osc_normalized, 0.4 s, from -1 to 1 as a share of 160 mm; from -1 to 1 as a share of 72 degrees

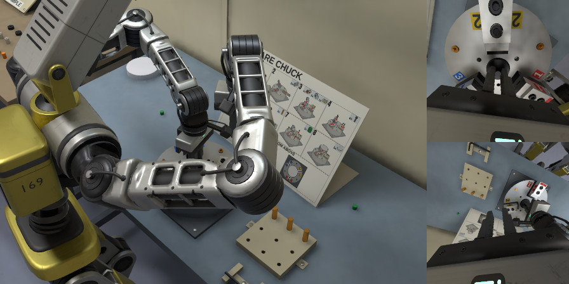R 360 -221 317, 0 1 -100, -70 71 0, 20. L 339 -61 102, 0 0 -100, -91 -42 0, 13. Base. Camera -145 -853 1032, 41 61 -68, 82 -57 -1

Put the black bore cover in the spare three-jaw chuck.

[0.000, 0.000, 0.000, 0.000, 0.000, 0.000, 0.64, -0.002, 0.000, -0.049, 0.000, 0.000, 0.000, 1.00, 0.000, 0.000, 0.000]
